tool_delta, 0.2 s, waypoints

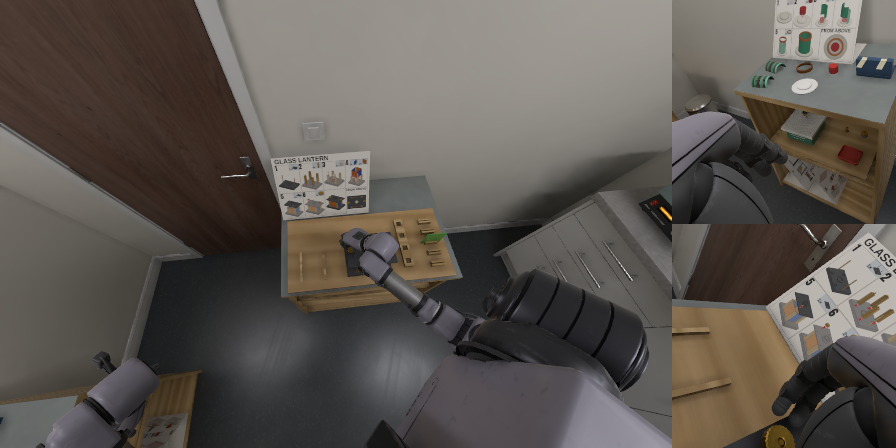R 57 813 317, 0 100 0, -67 0 74, 43, tips 15 18 124, 23 75 125, 5 76 125, -11 41 64, -27 38 58. L -479 662 -106, -25 94 23, 53 -7 84, 96, tips 15 12 123, 26 -105 124, 5 -106 125, -16 -106 122, -40 -102 103. Base. Camera 1822, 0 88 47, 100 0 0

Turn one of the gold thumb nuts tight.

R500500500500500500499t500500500i500500500m500500500r500499502l500500501 B500500500
